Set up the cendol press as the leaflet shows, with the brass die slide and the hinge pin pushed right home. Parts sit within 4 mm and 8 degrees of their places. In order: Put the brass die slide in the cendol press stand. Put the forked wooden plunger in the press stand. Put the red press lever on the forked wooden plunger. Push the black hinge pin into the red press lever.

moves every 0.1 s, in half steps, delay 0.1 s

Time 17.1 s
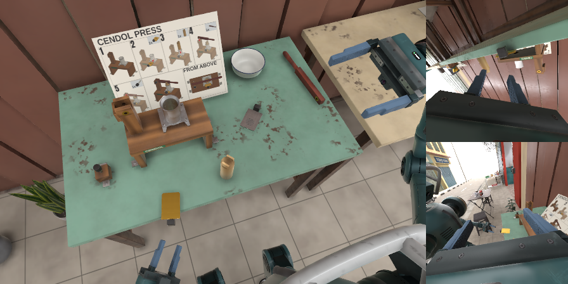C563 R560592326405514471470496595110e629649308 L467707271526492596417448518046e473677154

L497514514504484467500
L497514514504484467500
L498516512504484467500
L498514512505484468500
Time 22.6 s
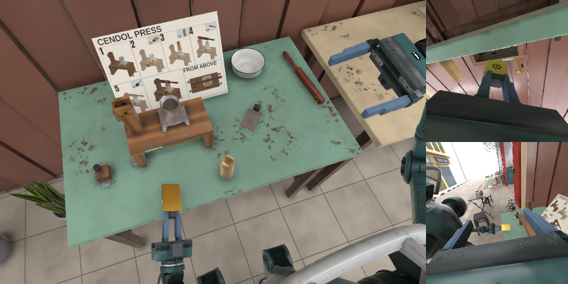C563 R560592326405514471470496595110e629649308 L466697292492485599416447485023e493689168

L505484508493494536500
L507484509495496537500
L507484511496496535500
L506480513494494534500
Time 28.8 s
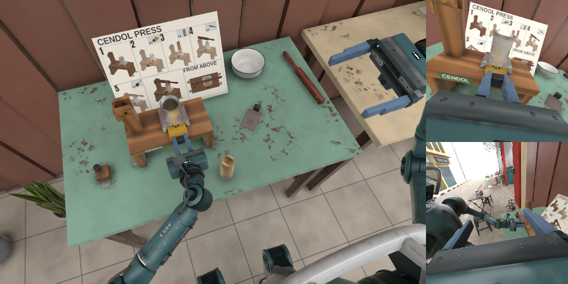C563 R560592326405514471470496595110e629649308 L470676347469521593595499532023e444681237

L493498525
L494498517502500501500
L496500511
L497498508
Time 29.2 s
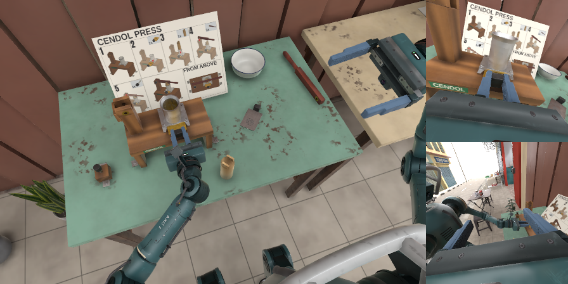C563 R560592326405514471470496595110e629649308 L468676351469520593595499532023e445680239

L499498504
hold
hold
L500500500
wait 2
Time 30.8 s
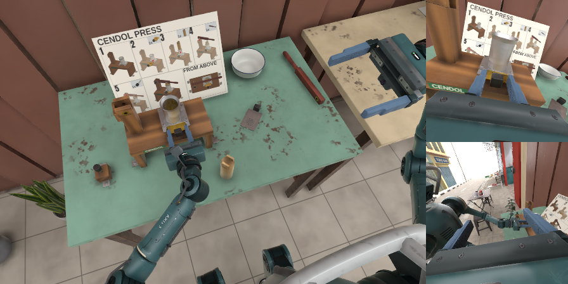C563 R559593326405515472471497596110e629650308 L469676351469520593595499532044e444679239

R461554503499512478500 L495464473
R456564503499514474495 L486460463
R450574503498516471500 L476454455
R448580502498518470496 L467450450
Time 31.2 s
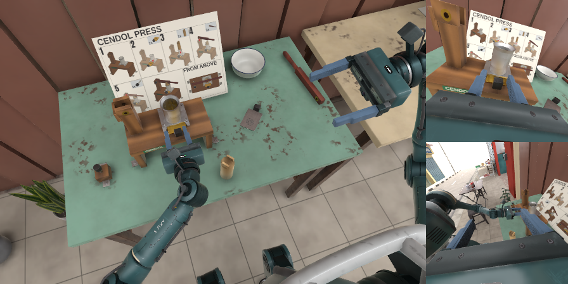C563 R550606327407532481480502598100e631650307 L467667344469520593595499532044e439677236

R445582503497518467500 L456450445
R447580504497518467496 L449454443
R448578502498518470500 L447456442
R449578500498518470496 L451460448
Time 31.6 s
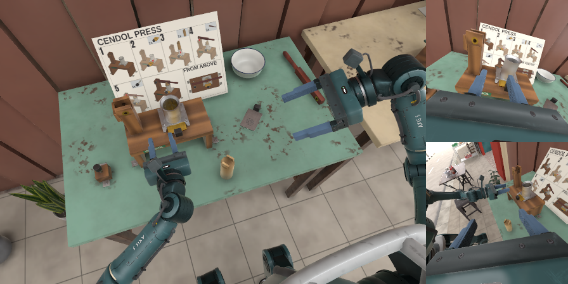C563 R538624328416553492495507600092e629649308 L457656332469520593595499532044e428670225

R448580502499518468500 L460466458
R450578503499518468496 L469474469
R451578501499518468500 L478482479
R451578501497518467495e439504522 L486490486
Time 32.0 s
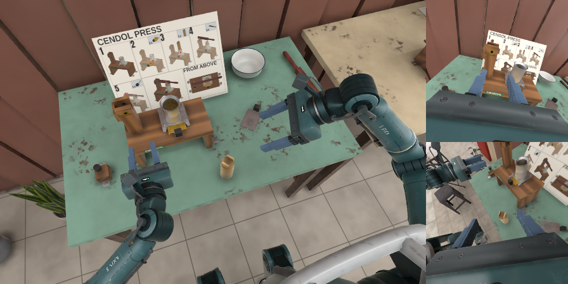C563 R527641328430572502511507599084e620648313 L450649323469520593595499532044e421664217

R450576503498518470500 L494496493
R452576502498518470496
R455572501498518470500
R459566502500516472497
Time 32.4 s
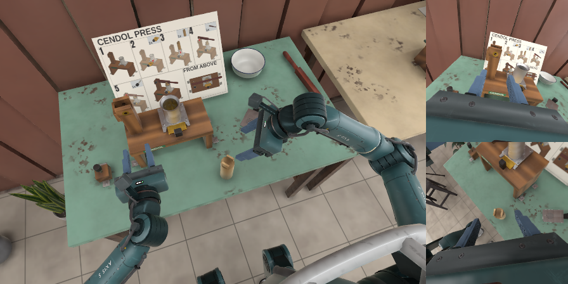C563 R516658329450586509526505597075e605649317 L448649321469520593595499532044e420663216

R466554500500512477500
R475542499500510483500
R481528499500506489500
R489516500500504494500
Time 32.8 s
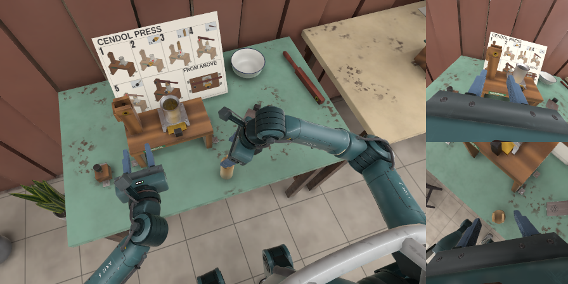C563 R509669329465593512534501594072e596649317 L448649321469520593595499532044e420663216

R496506500
R498502499
hold
hold
hold
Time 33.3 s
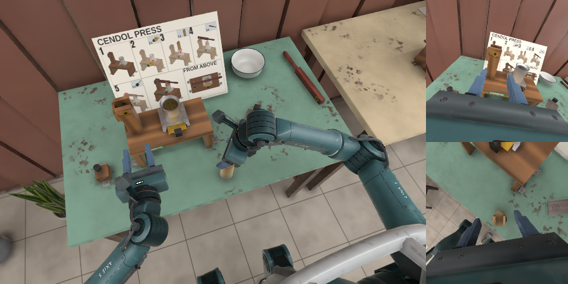C563 R507671329468594513536500593072e594649317 L448649322469520593595499532044e420663216

R505520498498502499495
R510540497498502499491
R510554497
R506560496499502502500
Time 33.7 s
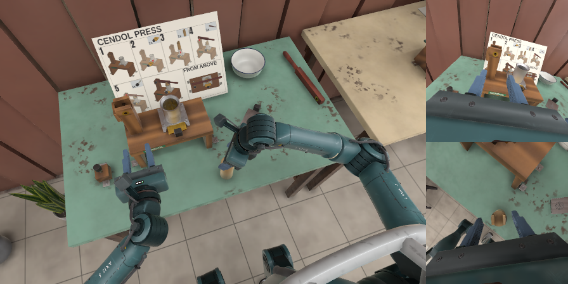C563 R509677328468594512537500593063e595651317 L448649322469520593595499532044e420663216

R505560498
R503548499
R500532500
R500518500
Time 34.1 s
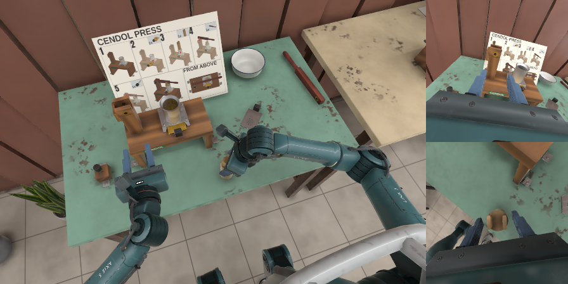C563 R509689328468594512538501593063e599657313 L448649321469520593595499532044e420663216

hold
hold
R500500500500500500460
R500500500500500500460
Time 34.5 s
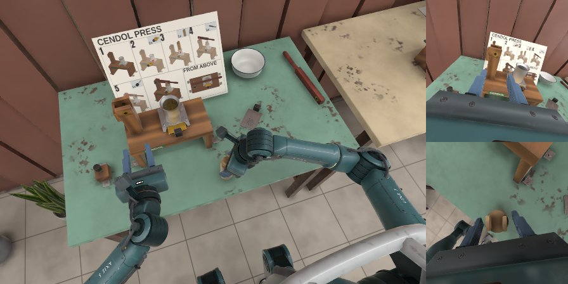C563 R510690328468594512538501593061e599658313 L448649321469520593595499532044e420663216

R500500500500500500460
R500500500500500500460
R500500500500500500460
R500500500500500500490
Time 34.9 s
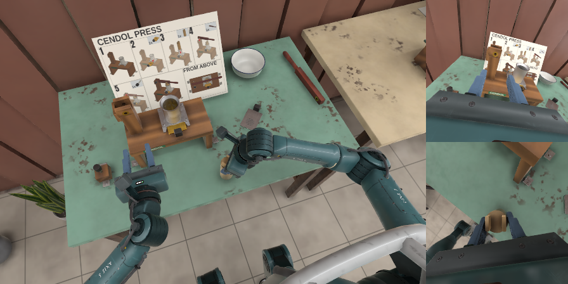C563 R510690328468594512538501593042e599658313 L448649321469520593595499532044e420663216

R500496500500500500490
R500482500500500500490
R500466500
R500454500
R498450499
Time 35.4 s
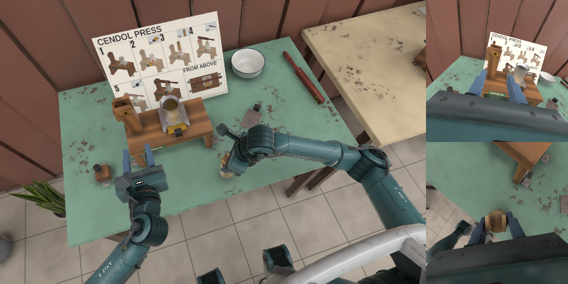C563 R510683328468594512538501593042e598655315 L448649322469520593595499532044e420663216

R498460499
R500474500
hold
R500496500
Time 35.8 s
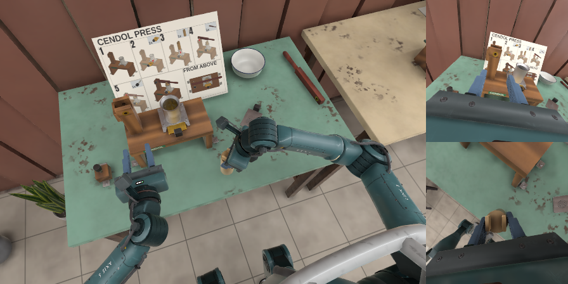C563 R510677328468594512538501593042e597652316 L448649322469520593595499532044e420663216

hold
hold
R506486483500494500500
R512472468500488500500
R514468462500486500500
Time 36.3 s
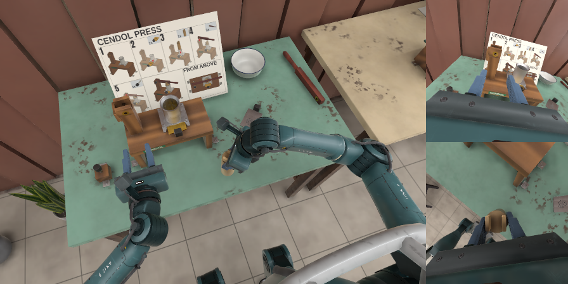C563 R510675325467594511535501594042e597652316 L448649322469520593595499532044e420663216

R513468464500486500500e502496501
R512470466501488498500
R511474466498490499500
R510478474500492500500
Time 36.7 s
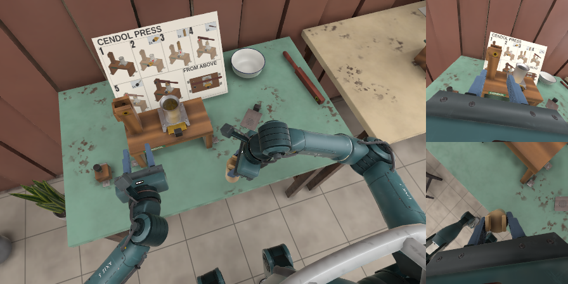C563 R513668318467594509525500597042e598651317 L448649322469520593595499532044e420663216

R506486483500494500500
R503492492
hold
hold
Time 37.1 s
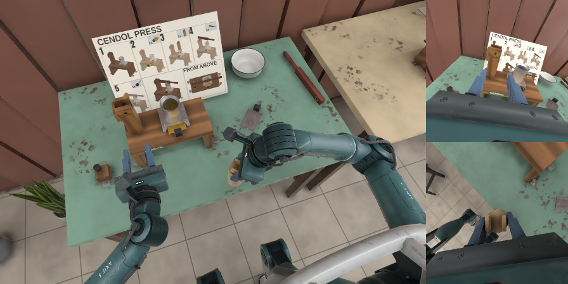C563 R514666314466594507522501598042e599649317 L448649322469520593595499532044e420663216

hold
B504499505
B514497518
B529494536
B541492551
